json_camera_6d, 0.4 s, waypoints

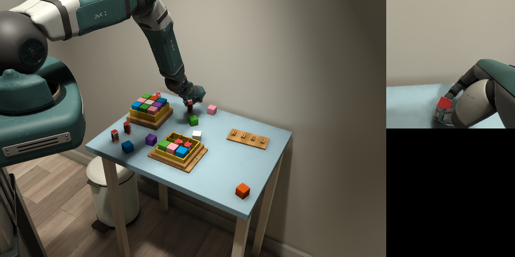R -9 -105 1330, -23 47 85, 89 -25 37, 8, tips 15 30 124, 16 62 126, 7 44 71. Base. Camera 743, 2 -81 -59
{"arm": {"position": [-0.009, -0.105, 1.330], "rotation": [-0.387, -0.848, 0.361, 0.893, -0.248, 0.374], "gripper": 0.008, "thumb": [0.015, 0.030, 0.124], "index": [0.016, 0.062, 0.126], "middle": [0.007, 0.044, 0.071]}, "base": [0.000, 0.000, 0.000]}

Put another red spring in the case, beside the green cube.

{"arm": {"position": [-0.017, -0.108, 1.310], "rotation": [-0.410, -0.832, 0.372, 0.886, -0.266, 0.380], "gripper": 0.000, "thumb": [0.016, 0.034, 0.123], "index": [0.016, 0.057, 0.125], "middle": [0.007, 0.044, 0.069]}, "base": [0.000, 0.000, 0.000]}
